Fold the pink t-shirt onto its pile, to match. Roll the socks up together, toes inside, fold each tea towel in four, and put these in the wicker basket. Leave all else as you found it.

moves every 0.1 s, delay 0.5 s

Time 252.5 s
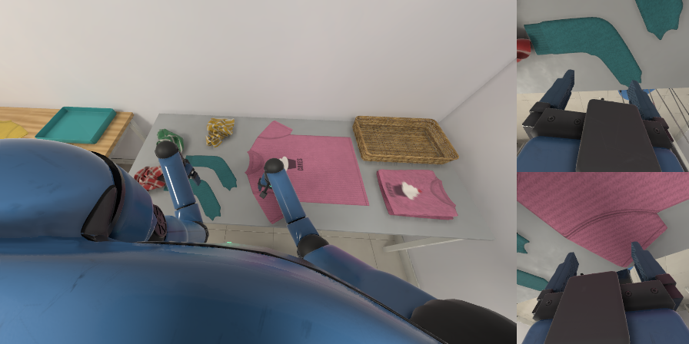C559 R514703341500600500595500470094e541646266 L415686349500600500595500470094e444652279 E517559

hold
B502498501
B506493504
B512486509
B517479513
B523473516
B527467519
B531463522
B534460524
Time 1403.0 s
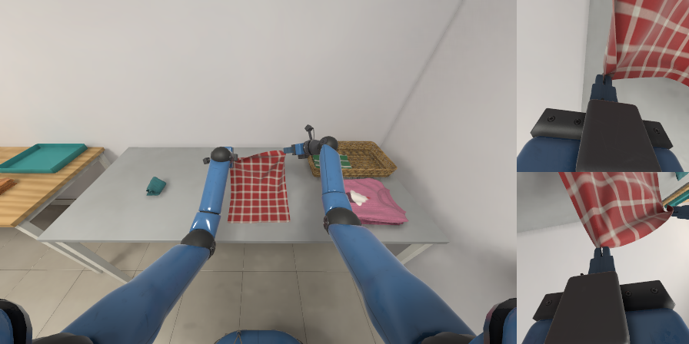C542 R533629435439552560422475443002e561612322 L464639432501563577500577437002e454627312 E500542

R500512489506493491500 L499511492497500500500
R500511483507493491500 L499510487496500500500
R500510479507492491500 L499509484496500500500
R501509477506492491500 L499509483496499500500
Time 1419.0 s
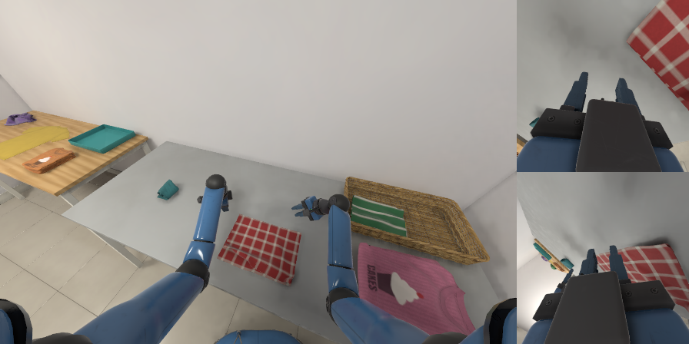C542 R544677376446575539542564436024e559652277 L457680387500596528517528405050e449643294 E500542

R498501501499499499534 L501500496500498499514
R496502501498497497500 L501500490499495498500
R493504501497495495500 L501500483498492497500
R490507501495494494500 L502501477498489497500
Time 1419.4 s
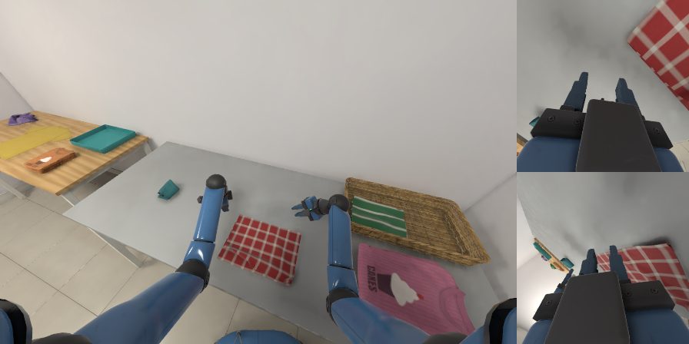C542 R544677376446575539542564436024e559652278 L457679388500596528517528405050e450643295 E500542

R487508502494492492500 L503501471497486496500
R485508502493491491500 L504502467496484495500
R484509500493490490500 L504503465496483495500
R484509499493490490500 L505503463497483495500
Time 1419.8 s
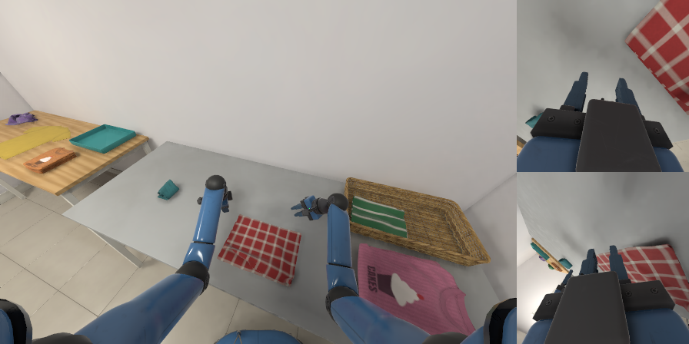C542 R542678376447577536546561436032e559651280 L458679385501596527523526406050e449645291 E500542

R483508497494490490500 L506504463497483495500
R482507496494490490500 L506506464496483496500
R481507495494491490500 L507507465496484496500
R481508494494491490500 L508508465496484496500
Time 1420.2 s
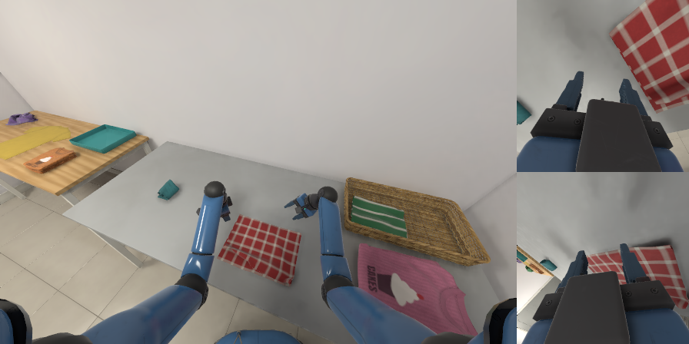C542 R536681377453586522561549437058e556647288 L459680372501597523544520413064e449650282 E500542

R481508493494491491500 L509510465496484497500
R480507492495491491500 L510511465496484497500
R479506492495490490500 L511511466496484497500
R480506491495491490500 L510511467496485497500
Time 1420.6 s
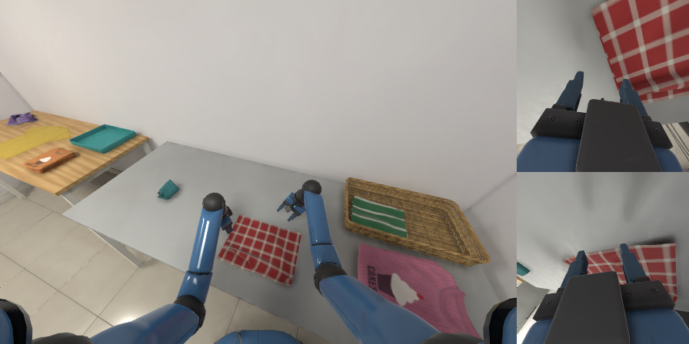C542 R528686376467594505578530445058e550643294 L462682354503598519569512428064e449655270 E500542

R482505492496492492500 L509510470497487498500
R485505492496493493500 L507508475497489498500
R489502494497495495500 L505506482497491499500
R493501496498497497500 L504504489498494499500
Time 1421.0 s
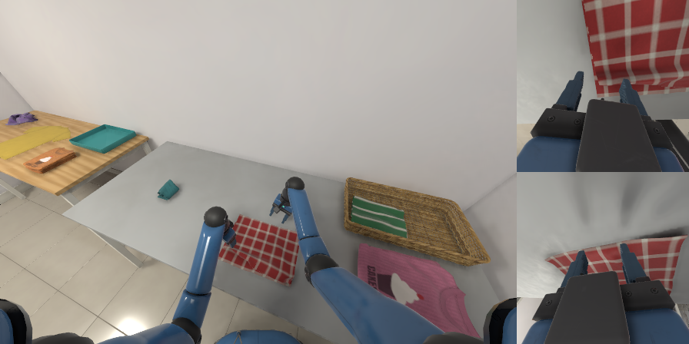C542 R520689373479598494587516453058e543640298 L466686340503599514583506445064e448658258 E500542

R496501498 L503502494
hold
hold
hold
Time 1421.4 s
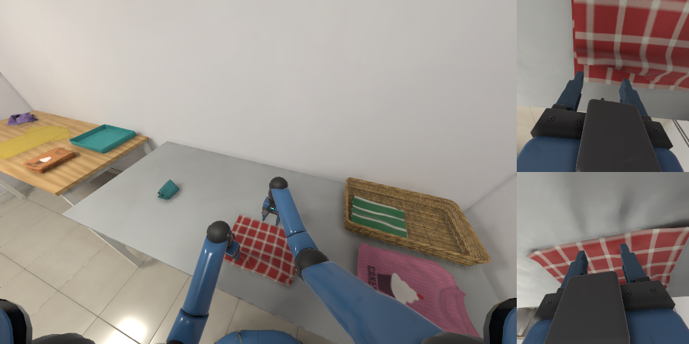C542 R512691369493599486593501464058e537637301 L469691328503599510593501463064e446659249 E500542

L499501500
L499503501
L500505501
L500506501
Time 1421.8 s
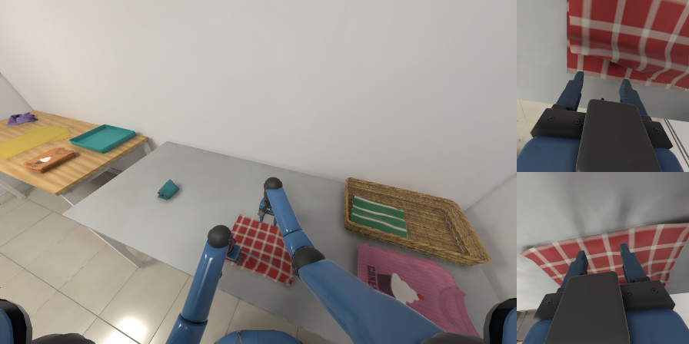C542 R511691369494599485594500465058e536637301 L470691326504599509594500465064e446659248 E500542

L500507502
L500508504
L501506507
L503502509501500500500
L504501510
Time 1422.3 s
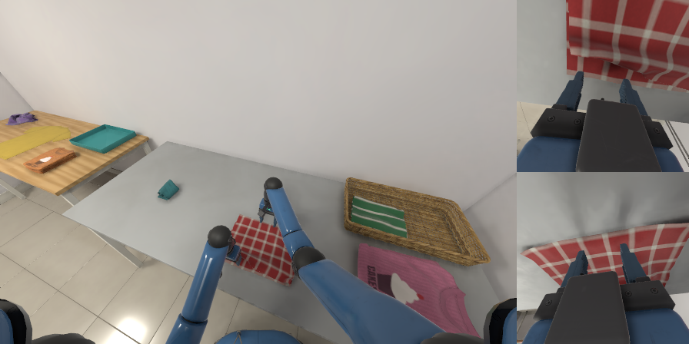C542 R511691369494599485594500465058e536637301 L470694327504599509594500465064e446659248 E500542

L504500509
L503500509
R500499500 L503500510
L504500510
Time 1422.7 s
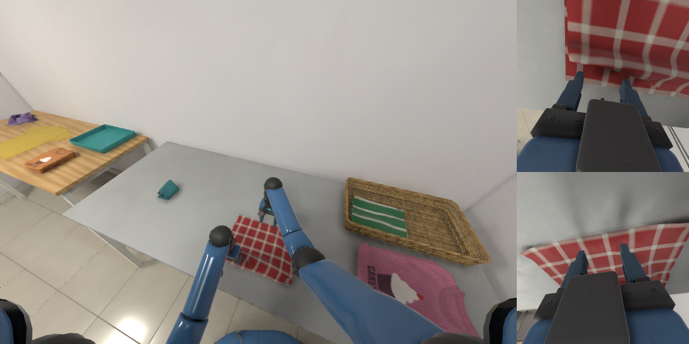C542 R511691369494599485594500465058e536637301 L471696330504599510594500465064e446659250 E500542

L504500509
L504499509
L503500509
L503500510
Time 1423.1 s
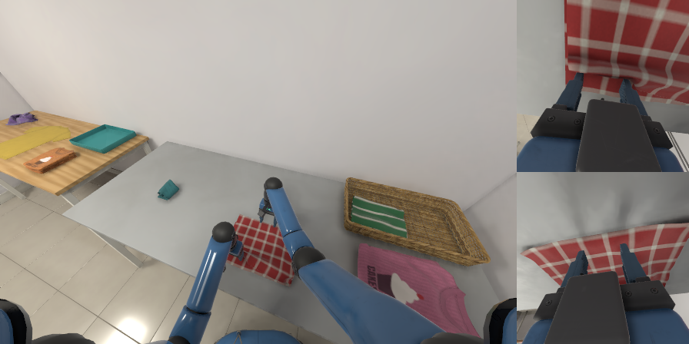C542 R511691369494599485594500465058e536637301 L472696334504599510594500465064e447658254 E500542

L504500509
L504500508
L503500507
L502500505
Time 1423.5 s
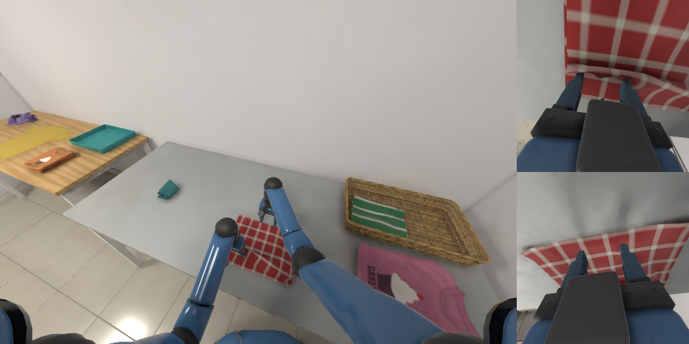C542 R511691369494599485594500465058e536637301 L474696338504599510594500465064e449658258 E500542

L501499503
L500499502
hold
L500500500
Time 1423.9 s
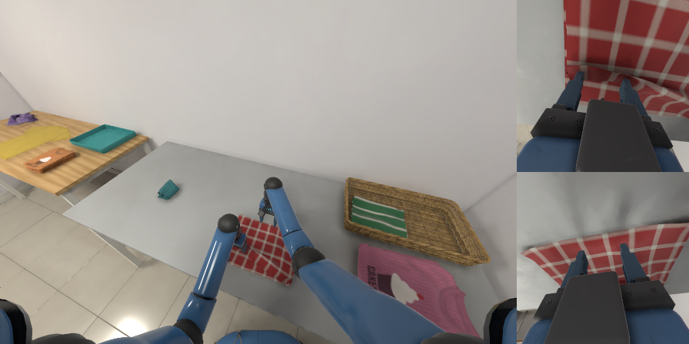C542 R511691369494599485594500465058e536637301 L475696342504599510594500465064e450657261 E500542

hold
hold
R500501500
R501503500 L500500500499500501500
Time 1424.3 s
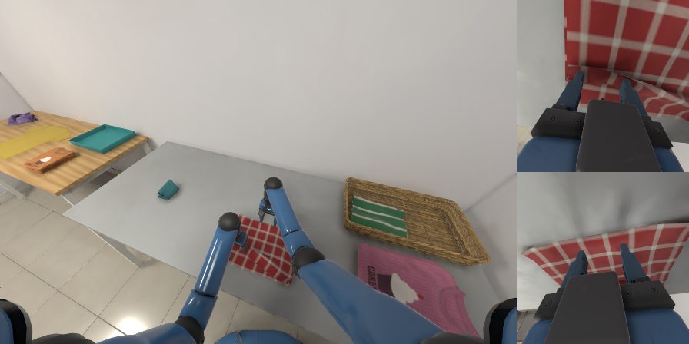C542 R511691369494599485594500465058e536637301 L475696343504599510594500465064e450657262 E500542

R501505499 L501501500
R501507499500500499500 L501501501499500500500
R501508499 L501502501498500501500
R501509499501500500500 L500502501497500501500
R501509499 L500502501
R501508499 L501501501499500501500
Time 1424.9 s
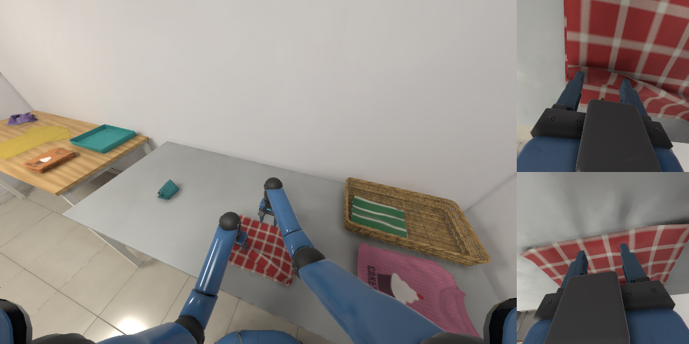C542 R512693369494599485594500465058e536637301 L476697343503600509594500465064e451657263 E500542

R500506499 L501501500499500501500
R500504499
hold
hold
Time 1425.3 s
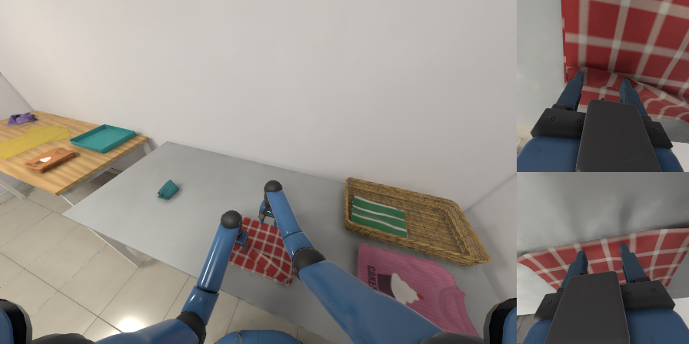C542 R512696368495599486594500465058e536637300 L476698343502600506594500465064e451656265 E500542

hold
R500500499
R500502499
R500503499
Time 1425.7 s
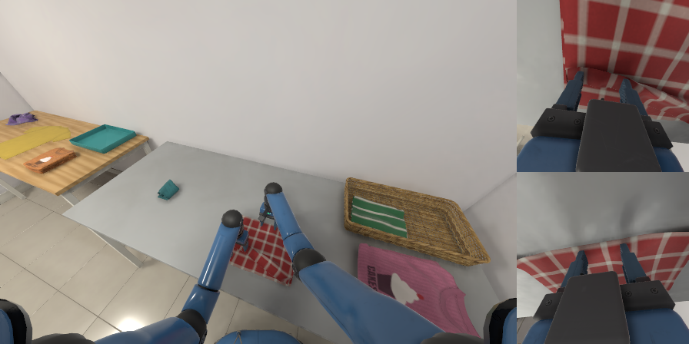C542 R512698368495599486594500465058e537638300 L476698343501600505594501465064e451656266 E500542

R500503499
R500503500
R500504500
hold
R500504499
hold
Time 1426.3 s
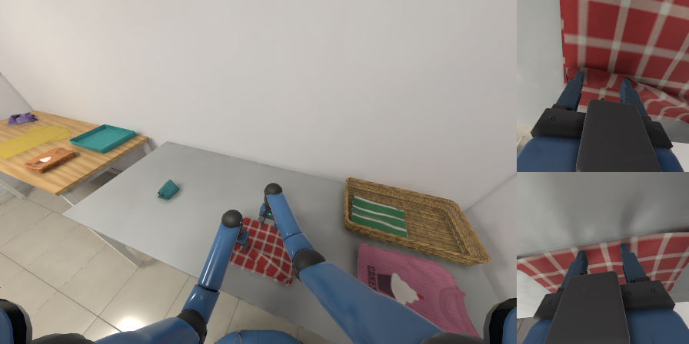C542 R512699368495599486594500465058e537638299 L476698343501600505594501465064e451656266 E500542

hold
L500501501499500500500
L500503501498500500500
L500503501
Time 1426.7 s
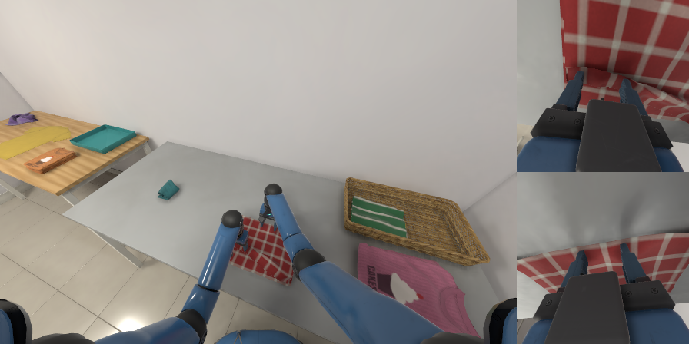C542 R512700368495599486594500465058e537638300 L476698344501600505594501465064e451656266 E500542

L500503501499500500500
L500502501
L500501501
hold
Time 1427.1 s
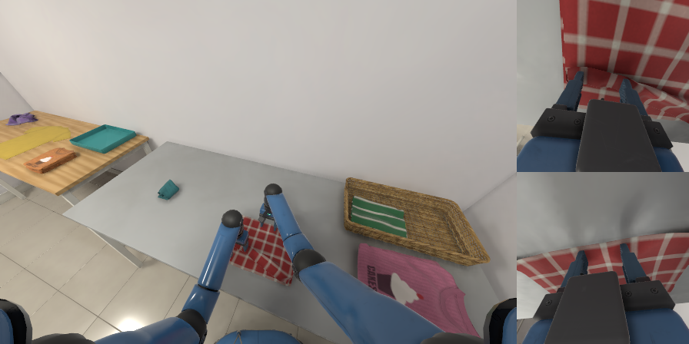C542 R512700368495599486594500465058e537638300 L476698344501600504594500465064e452656267 E500542

hold
hold
hold
L500501501
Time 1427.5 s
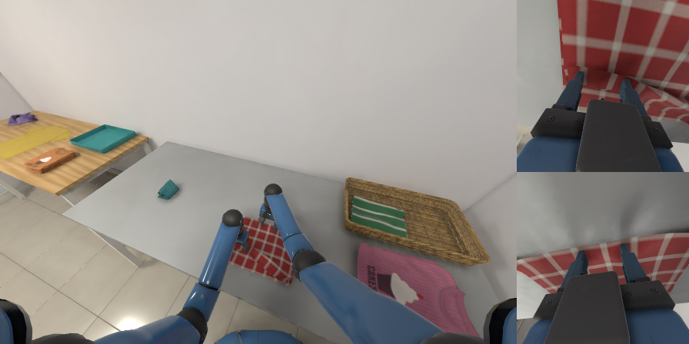C542 R512700368495599486594500465058e537638300 L476699344501600503594500465064e452656267 E500542

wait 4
L500501500
L500501499
L499501497
L498501494
L497501492
L497501492
L497500492499499500500
L496501492
L496501492
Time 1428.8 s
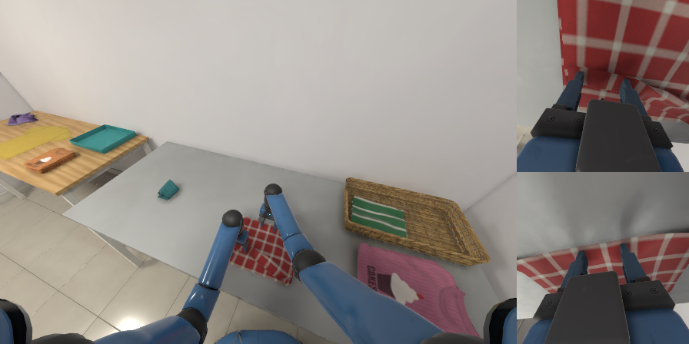C542 R512700368495599486594500465058e536638300 L476699343501600503594500465064e451656266 E500542

L497500492
L497501491
L497501492
L497500492
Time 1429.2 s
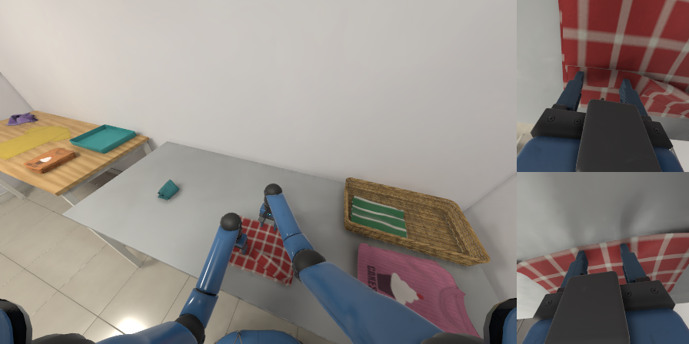C542 R512700368495599486594500465058e537638300 L474699339501600503594500466064e450657262 E500542

L497500492
L497500493
L497500495
L498500496
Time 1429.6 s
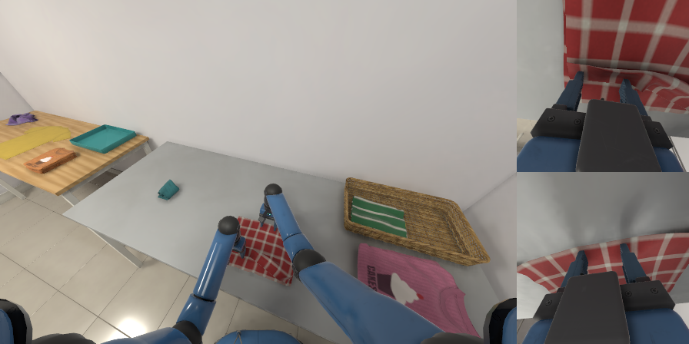C542 R512700368495599486594500465058e537638300 L473700335501600503594500466064e449658259 E500542

L499501497
hold
hold
hold
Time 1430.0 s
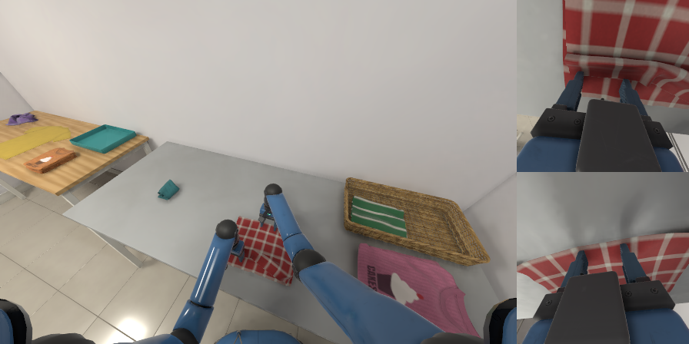C542 R512700368495599486594500465058e537638300 L472699332501600503594500466064e448658256 E500542

L500496500501500499493
L499491498502501499500
L497485497504501499494
L495481496506501498500
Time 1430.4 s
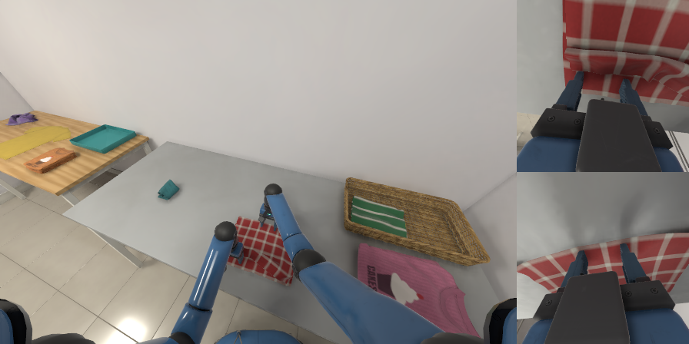C542 R512700368495599486594500465058e537638300 L471700331501600503594500466064e448658255 E500542

L491482496506506499500
L488485497505512501500
L484488498504514501500
L480490500504514501500
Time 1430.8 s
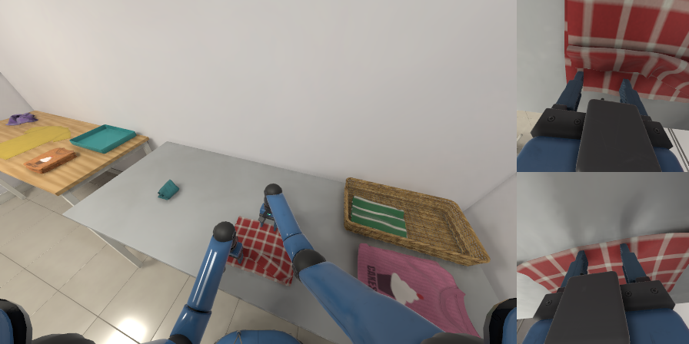C542 R512700368495599486594500465058e537638300 L471696330503600506594500465063e447658253 E500542

L475491503504514501500
L472492505504514501500
L470494507504514501500
L469496508504513502500
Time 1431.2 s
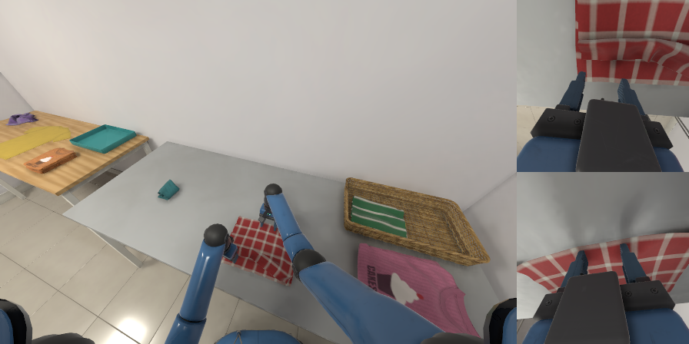C542 R512700368495599486594500465058e537638300 L464688328505599514586503449058e445659248 E500542

L471497509504511502500
L476498508503508501500
L483500506502506501500
L489500504501504501500
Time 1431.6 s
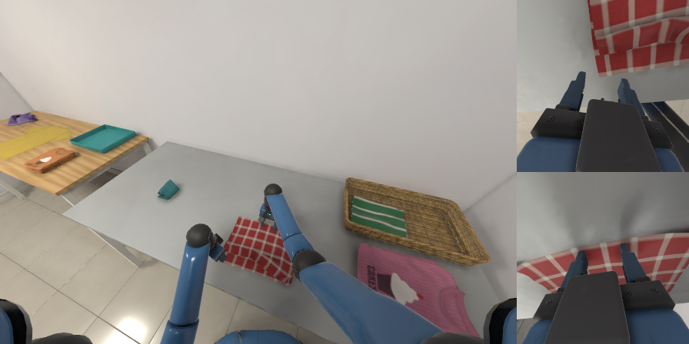C542 R512700368495599486594500465058e537638300 L452685331508598519573508432058e445659246 E500542

L495500502
L499500501
hold
hold
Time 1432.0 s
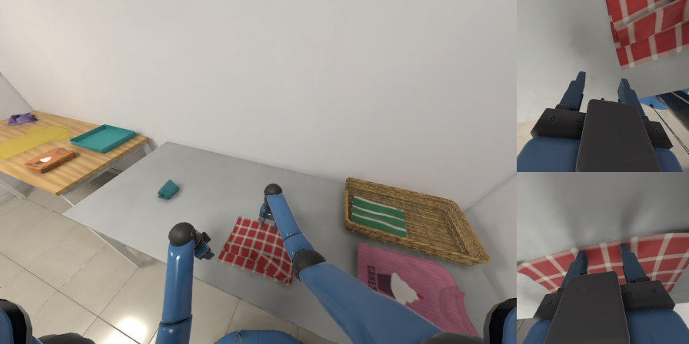C542 R512700368495599486594500465058e537638300 L442684333509597523564512424058e444659247 E500542

hold
R499504497
R498504494
R497503492500500500500
R497503489
R496503487
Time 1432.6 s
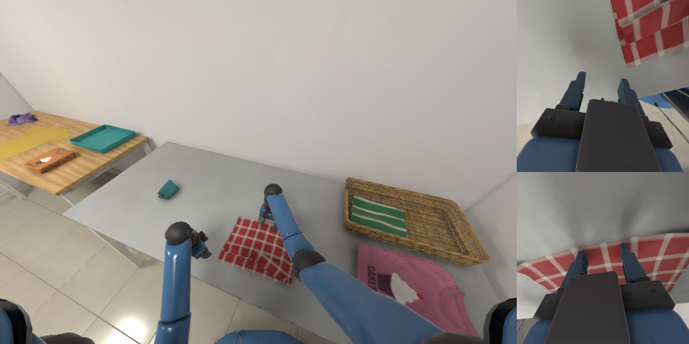C542 R512700368495599486594500465058e537638300 L442684334509597523564512424058e444659248 E500542

R496503486500500500500
R495503487
R495502487500500499500
R495502486
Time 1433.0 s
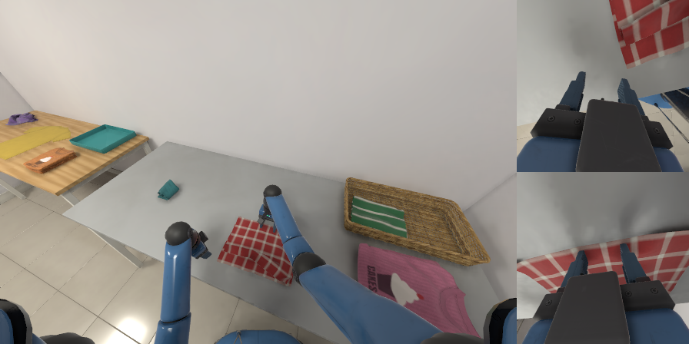C542 R511700365495599487594500465058e537640296 L442684334509597522564512424058e444659247 E500542

R496502486500500500500
R496502487
R496502487500500500500 L500500500
R496502489
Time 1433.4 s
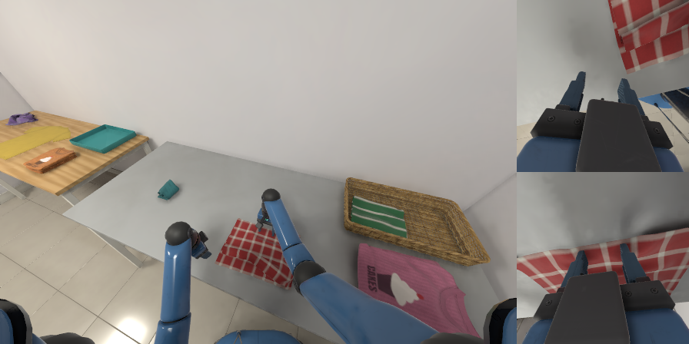C542 R509700360496599488594500465058e536643292 L442684334509597522564512424058e444659247 E500542

R498502491
R498503493
R499503495500500500500
hold
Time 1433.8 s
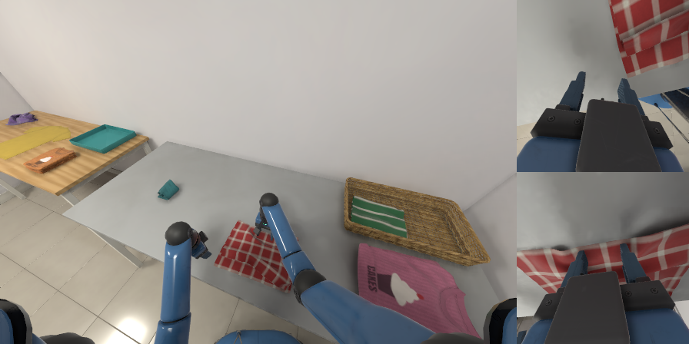C542 R507700355496599489594500465058e537646286 L442684334509597522564512424058e444659247 E500542

hold
hold
R500500500499500500522
R501496500
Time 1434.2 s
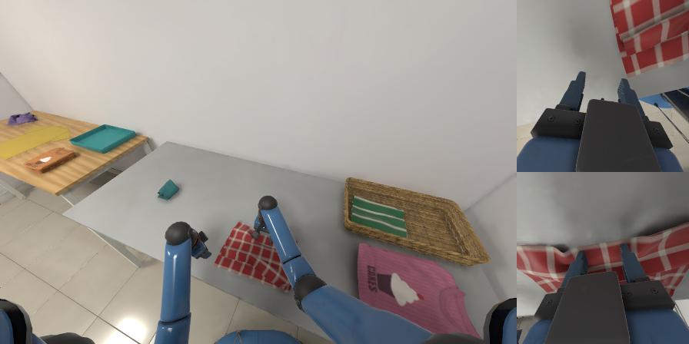C542 R506700352496599489594500465058e537648284 L442684334509597522564512424058e444659247 E500542

R501490501500500500500
R500484501
R499480498501500499500
R497480493502500499500
R495484487502500499500
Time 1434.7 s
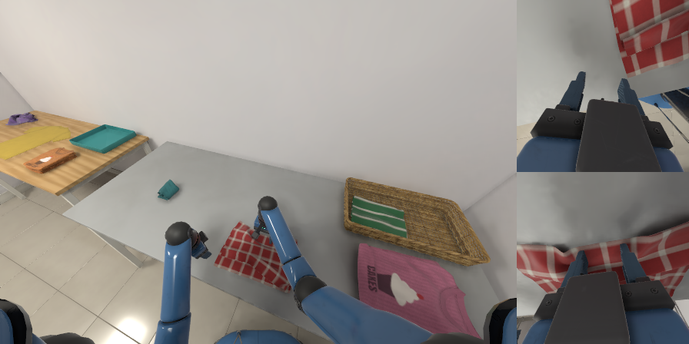C542 R506699352496599489594500465058e537648284 L442684334509597522564512424058e444659247 E500542

R493489482502500499500
R492495480502500499500
R492500479502500499500
R493504481
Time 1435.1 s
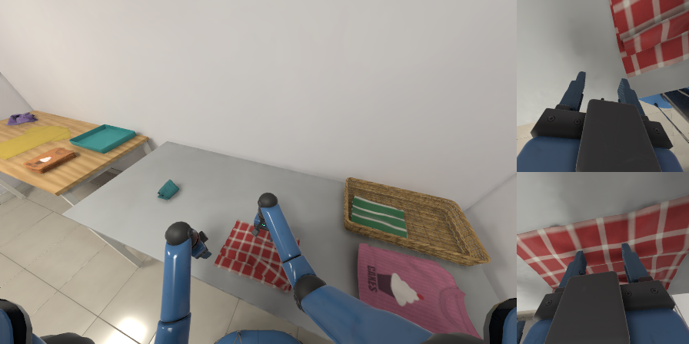C542 R505691351497600491594500465080e536648283 L442684334509597522564512424058e444659247 E500542

R494505485501500500500
R495505490501500500500
R497504493
hold
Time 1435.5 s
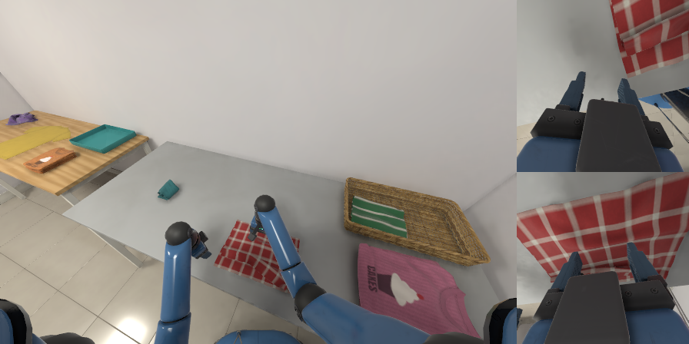C542 R502689343499600494594499465080e536651276 L442684334509597522564512424058e444659247 E500542

hold
hold
R500501499501500500500
R499503498
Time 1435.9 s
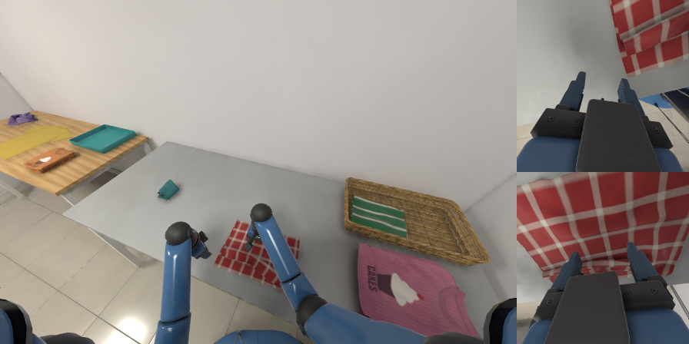C542 R500690338499600496594499465080e537653272 L442684334509597522564512424058e444659247 E500542

R498505497502500499500
R499507496502500499500
R499510496502500499500
R499511497502500500500
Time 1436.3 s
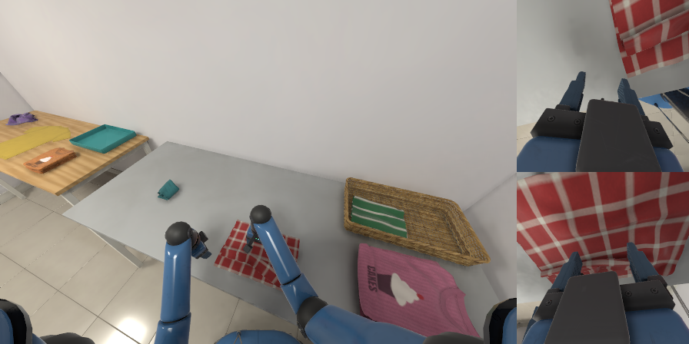C542 R500691337499600496594500465080e537653271 L442684334509597522564512424058e444659247 E500542

R499510497502500500500
R499509497
R499507498
R499504499
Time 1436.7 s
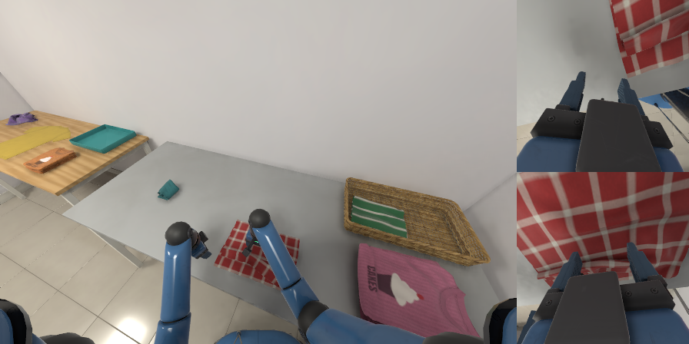C542 R499694336500600499594499465080e538654269 L442684334509597522564512424058e444659247 E500542

hold
R500501500
R500500500
hold
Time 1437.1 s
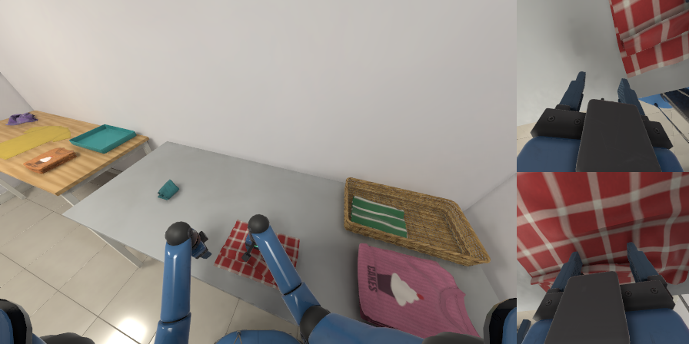C542 R499698335500600501594500465080e538655267 L442684334509597522564512424058e444659247 E500542

hold
R500501500
R500502500
R500503500
